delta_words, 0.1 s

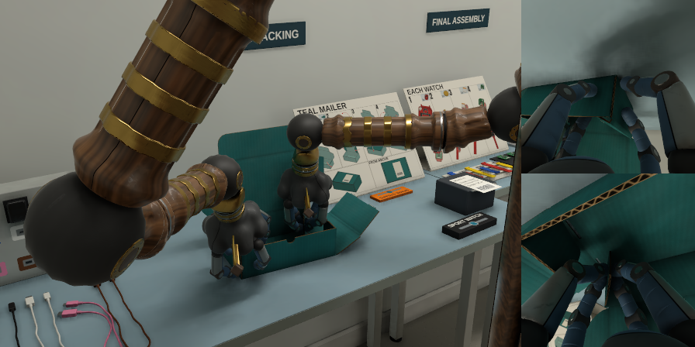R 90 547 1139, 1 94 34, -70 -24 67, 1, tips 0 -9 177, 11 3 178, 0 11 178, -10 -1 176. L -56 541 968, 10 86 51, -64 44 -63, 73, tips 0 40 180, 29 -9 184, 2 -53 178, -42 4 178. Base. Camera 590, -1 34 94, 100 4 0

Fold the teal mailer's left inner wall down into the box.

R down 9 near 2 tipnear 1 close 1t500520486i467497475m500467476r528501480 L down 1 away 4 tipaway 0 close 10t500489503i494498498m500501502r504492499 B500500500
